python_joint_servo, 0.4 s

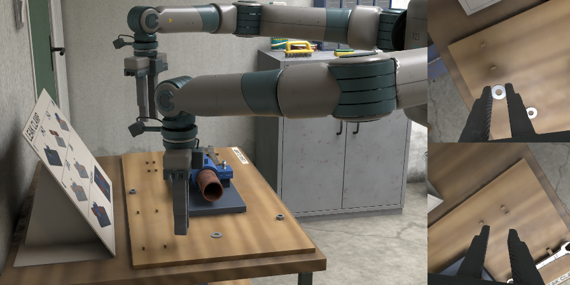R joints 94 42 -91 68 -88 93 -107, 732 -381 958, -1 0 -100, -73 -69 1, 30. L joints 89 20 -98 68 -88 82 30, 738 132 859, 0 0 -100, -30 -95 0, 21. Torso joints 667. Base. Camera 918 1166 1342, -22 -93 -29, -97 23 -1
right.servo_j([1.639, 0.725, -1.588, 1.183, -1.536, 1.618, -1.868])
right.gripper.move(0.030)
left.servo_j([1.547, 0.354, -1.706, 1.186, -1.541, 1.424, 0.529])
left.gripper.move(0.021)
torso.move(0.667)
base.move(0.000, 0.000, 0.000)

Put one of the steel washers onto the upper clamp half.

right.servo_j([1.639, 0.724, -1.588, 1.179, -1.536, 1.618, -1.870])
left.servo_j([1.659, 0.277, -1.659, 1.199, -1.473, 1.537, 0.699])
left.gripper.move(0.000)
